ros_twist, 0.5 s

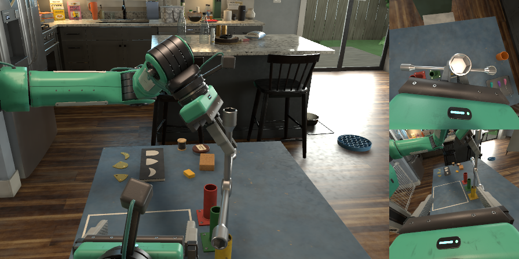R 536 -219 330, 5 95 -31, 100 -5 2, 110. L 677 30 336, 57 -17 -81, -28 -96 0, 14. Camera 591 -603 644, 2 92 -39, 100 -2 1

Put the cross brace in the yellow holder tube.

right_twist: {linear: {x: 0.000, y: 0.000, z: 0.001}, angular: {x: 0.00, y: 0.00, z: 0.00}}
right_gripper: {position: 0.110}
left_twist: {linear: {x: 0.000, y: 0.000, z: -0.097}, angular: {x: 0.00, y: 0.00, z: 0.00}}
left_gripper: {position: 0.000}
